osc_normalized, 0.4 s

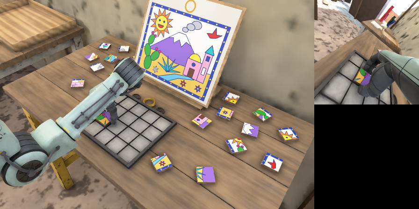R 505 77 28, 0 0 -100, 1 100 0, 61, tips 20 16 149, 31 96 150, 9 96 150, -13 50 74. Base. Camera 118 -471 674, 57 46 -68, 62 -78 0

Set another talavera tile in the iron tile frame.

[0.000, 0.009, 0.067, 0.000, 0.000, 0.007, -0.24, -0.003, -0.038, 0.007, 0.000, 0.040, 0.000, 0.000, 0.035, 0.000, 0.000, -0.007, 0.018, 0.000, 0.000, 0.000]
